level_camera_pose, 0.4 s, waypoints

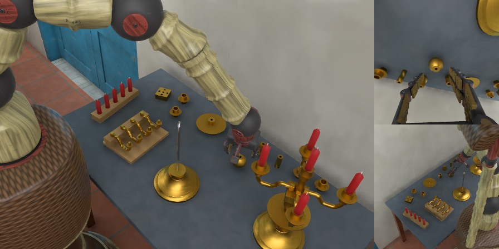R 226 878 788, 15 89 43, -94 -1 35, 73. Base. Camera 1700, 3 70 72, 100 -4 0
R557720447515589543406499535073 B500500500

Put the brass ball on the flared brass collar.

R557731447
